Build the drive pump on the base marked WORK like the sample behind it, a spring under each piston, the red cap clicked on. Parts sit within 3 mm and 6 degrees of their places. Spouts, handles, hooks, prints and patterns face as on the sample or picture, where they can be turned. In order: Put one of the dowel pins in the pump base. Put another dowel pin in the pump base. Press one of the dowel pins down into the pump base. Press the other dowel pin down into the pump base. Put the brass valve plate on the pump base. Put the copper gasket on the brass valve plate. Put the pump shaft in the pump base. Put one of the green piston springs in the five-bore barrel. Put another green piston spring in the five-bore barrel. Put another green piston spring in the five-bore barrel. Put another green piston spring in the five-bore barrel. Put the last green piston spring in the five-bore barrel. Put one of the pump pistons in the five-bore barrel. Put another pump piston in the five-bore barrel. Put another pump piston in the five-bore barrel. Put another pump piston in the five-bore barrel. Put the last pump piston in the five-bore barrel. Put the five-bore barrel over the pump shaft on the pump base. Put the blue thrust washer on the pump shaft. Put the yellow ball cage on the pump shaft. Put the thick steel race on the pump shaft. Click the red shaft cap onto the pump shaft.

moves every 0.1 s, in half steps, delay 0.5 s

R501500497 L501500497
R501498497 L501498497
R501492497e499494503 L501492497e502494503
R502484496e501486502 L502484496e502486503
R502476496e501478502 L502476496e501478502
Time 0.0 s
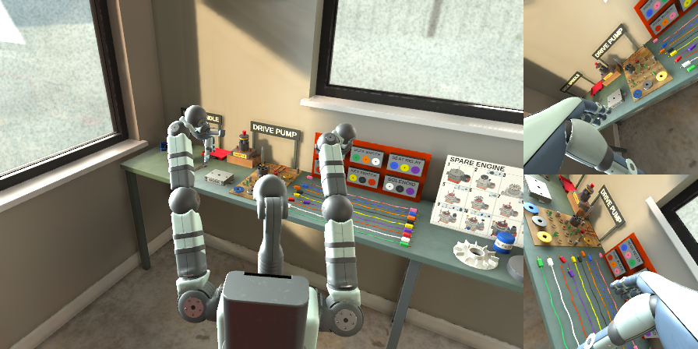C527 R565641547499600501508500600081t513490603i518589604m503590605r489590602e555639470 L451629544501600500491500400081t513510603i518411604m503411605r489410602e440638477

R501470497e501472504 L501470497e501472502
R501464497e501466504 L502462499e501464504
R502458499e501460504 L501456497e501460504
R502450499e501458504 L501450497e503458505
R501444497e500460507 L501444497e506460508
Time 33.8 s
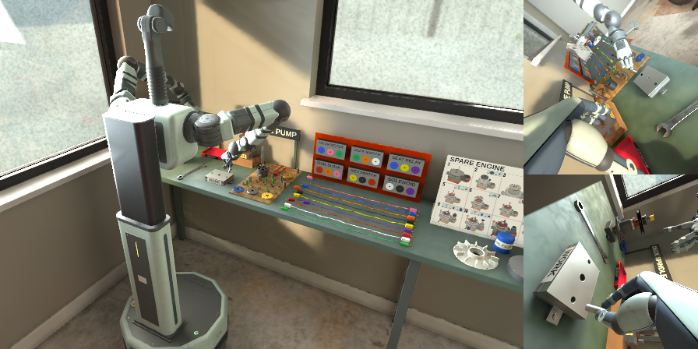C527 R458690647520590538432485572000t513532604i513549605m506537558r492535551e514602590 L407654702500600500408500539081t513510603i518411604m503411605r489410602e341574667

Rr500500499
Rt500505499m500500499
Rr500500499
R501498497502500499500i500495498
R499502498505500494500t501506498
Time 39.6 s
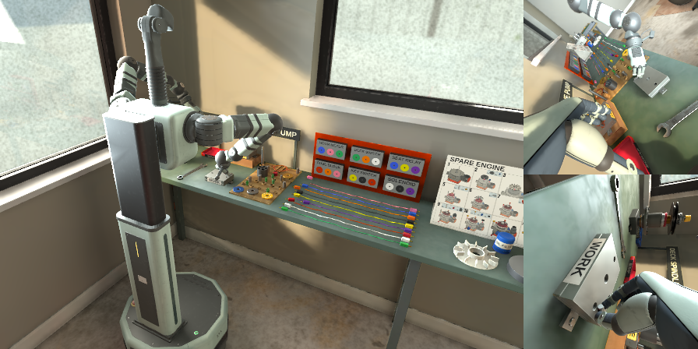C527 R455701649544581540434499575000t513530605i513550606m505537563r492534556e508618600 L407654702500600500408500539081t513510603i518411604m503411605r489410602e341574667

R501488497t501505499
R501478497r500501498
R499472498
R499472498
R501472497
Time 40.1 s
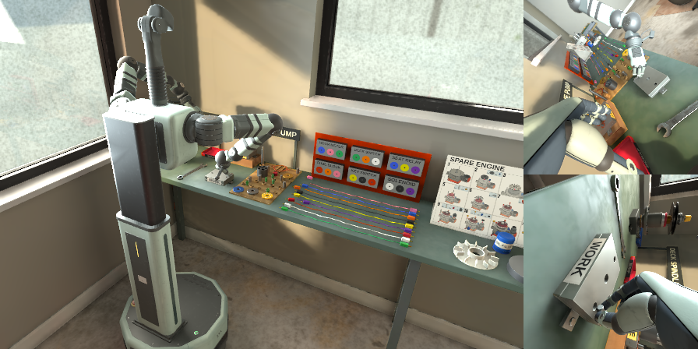C527 R455701649544581540434499575000t512531605i513548606m505537560r492534554e508618600 L407654702500600500408500539081t513510603i518411604m503411605r489410602e341574667

R501474497
R501484497
hold
hold
hold
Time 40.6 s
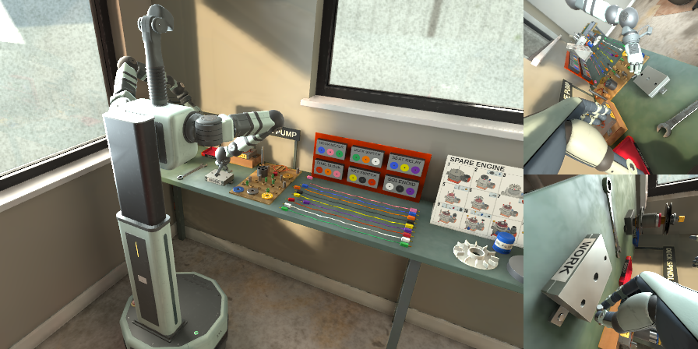C527 R455696649544581540434499575000t513531605i514548606m505537559r492535552e509614599 L407654702500600500408500539081t513510603i518411604m503411605r489410602e341574667

R499494503495504511500
R499488506490506521500
R502488506486508529500
R501492504484510533500
R503496505484510533500
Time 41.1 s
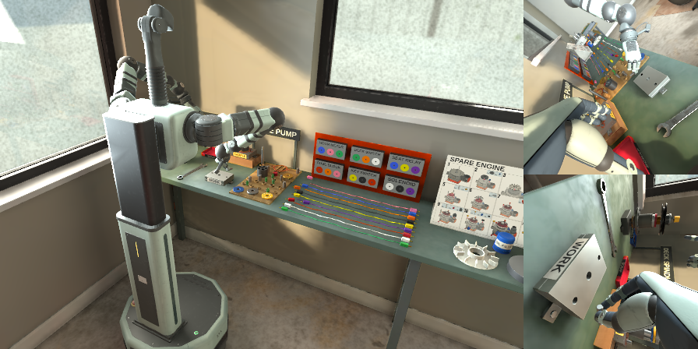C527 R455693649544581540434499575000t513531605i514548606m505537559r492535552e510611598 L407654702500600500408500539081t513510603i518411604m503411605r489410602e341574667

R502498503484510533500
R502498503482510534500e515504475
R502498503482510534500
R504500502483510536500
R504498502485510535500
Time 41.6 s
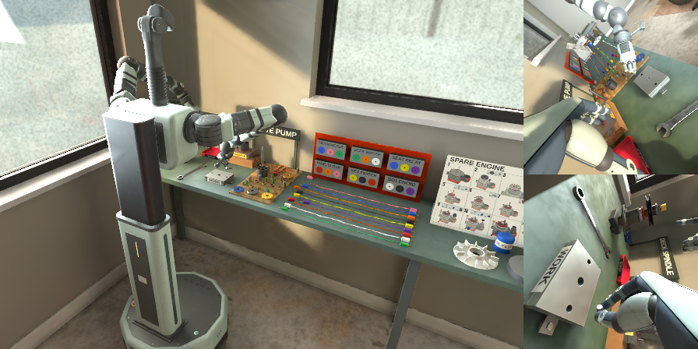C527 R455691651527592529440493579000t513531605i514548606m505537559r492535552e512607595 L407654702500600500408500539081t513510603i518411604m503411605r489410602e341574667

R503500501484512533500
R501500502482512534500
R502500503483510536500
R502500503485510535500
R501500502484510533500
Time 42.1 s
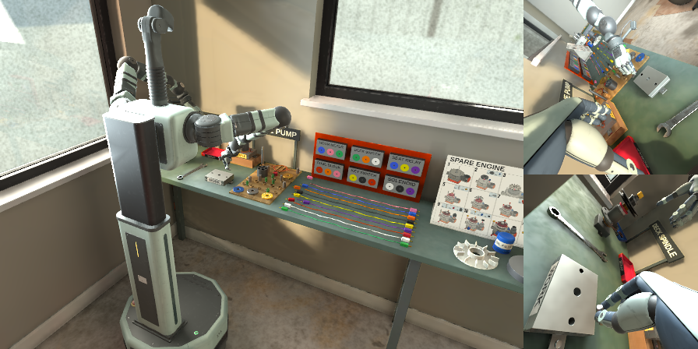C527 R455692651498599513450488586000t513531605i514548606m505537559r492535552e515607589 L407654702500600500408500539081t513510603i518411604m503411605r489410602e341574666

R501500502484510533500
R502502503483510536500
R502502503483510536500
R502502503484510533500
R501502502484510533500
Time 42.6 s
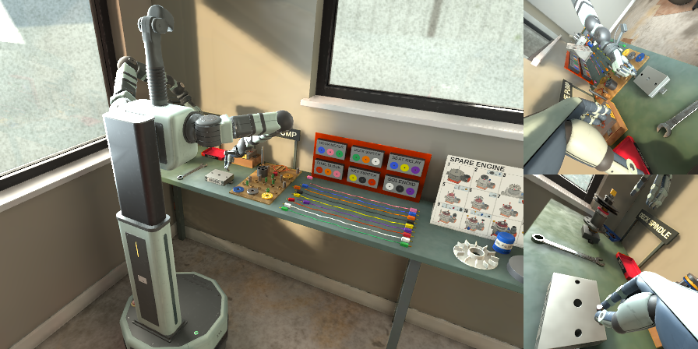C527 R454692652469595500462488592000t513531605i514548606m505537559r492535552e517610585 L407654702500600500408500539081t513510603i518411604m503411605r489410602e341574666

R499504503482512534500
R498506504484512533500
R498512504488508525500
R498518504492504517500
R497512502
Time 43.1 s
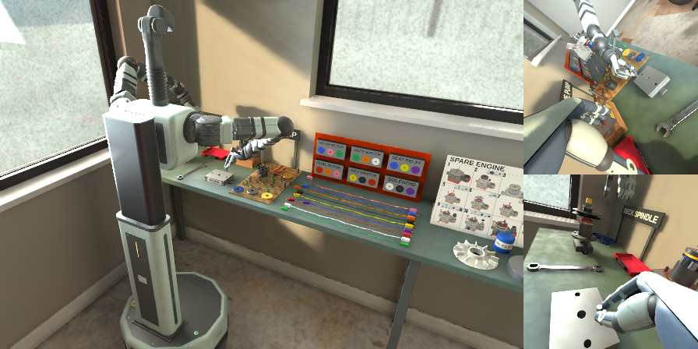C527 R454692653441580491473492596000t513531605i514548606m505537559r492535552e518615583 L407654702500600500408500539081t513510603i518411604m503411605r489410602e340574666

hold
R499500498
R501500497
hold
R502502499499500506500
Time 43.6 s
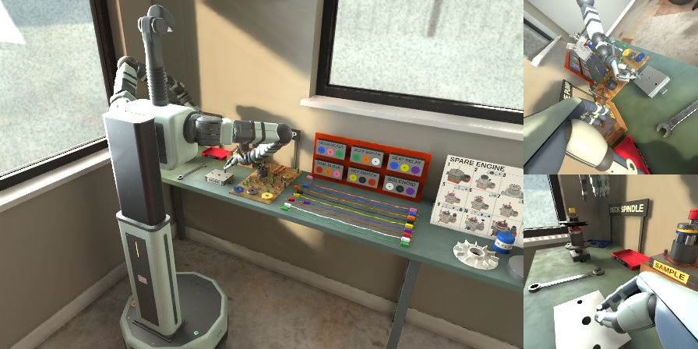C527 R454694654424563487481497598000t513531605i514548606m505537559r492535552e517623583 L407654702500600500408500539081t513510603i518411604m503411605r489410602e340574666

R503504501498500508500
R500506500498500508500
R500506500499500503500
R499504498
R499502498
hold
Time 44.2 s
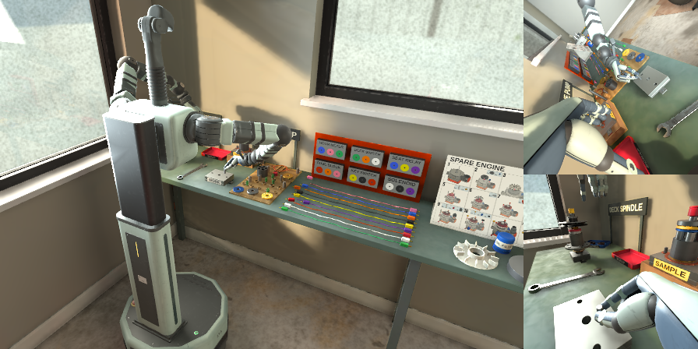C527 R454695654422562487481497598000t513531605i514548606m505537559r492535552e516624583 L407654702500600500408500539081t513510603i518411604m503411605r489410602e340574666

hold
hold
Rt501502499i500498499
Rt499500500i500499500
Rt500499500i500501500
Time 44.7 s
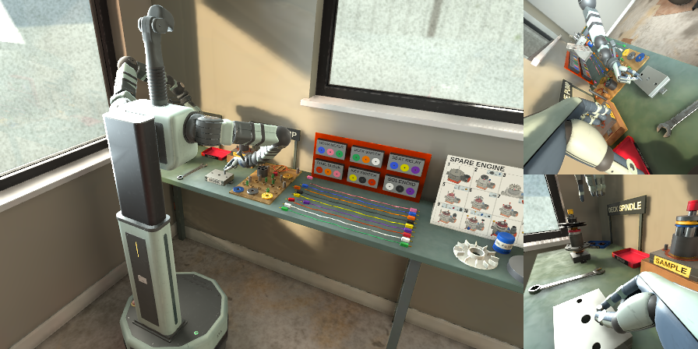C527 R454696654421560486481497598000t513531605i514548606m505537559r492535552e516626584 L407654702500600500408500539081t513510603i518411604m503411605r489410602e340574666

Ri500501500
Rt500499500i500501500
Rt500499500i500502500
Rt500495500i499505500
Rt500494499i499506499m500500502r500499502
Rr500499503
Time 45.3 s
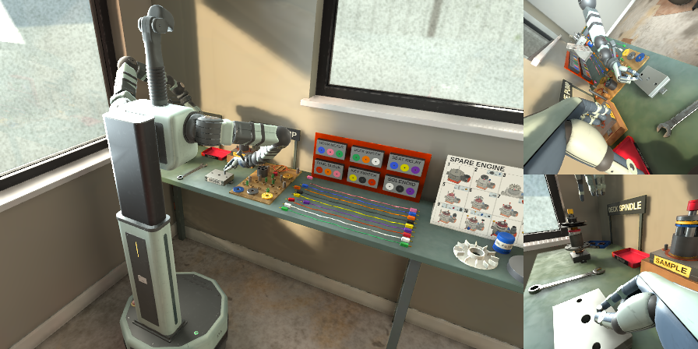C527 R454696654421560487481497598001t512530605i514549606m505537559r492535552e516626584 L407654702500600500408500539081t513510603i518411604m503411605r489410602e340574666

Rt500498500m500500503
Rr500500502
hold
R498488497501502497500
R496470498501502494500i500499500
